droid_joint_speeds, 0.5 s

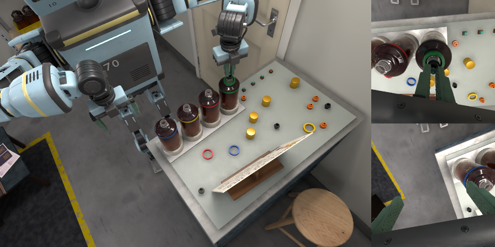R joints 124 29 -97 115 -69 86 -96, 355 -86 288, 0 0 -100, 0 100 0, 110. L joints 122 73 -101 123 100 -94 40, 354 346 251, 0 0 -100, 17 99 0, 10. Torso joints 506. Base. Camera 863 -2 910, -51 13 -85, 45 88 -14

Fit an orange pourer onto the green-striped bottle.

[0.00, 0.00, 0.00, 0.00, 0.00, 0.00, 0.00, 0.00, -0.02, 0.00, -0.01, 0.01, -0.02, 0.02, 0.00, 0.80, 0.000, 0.000, 0.000, 0.000]
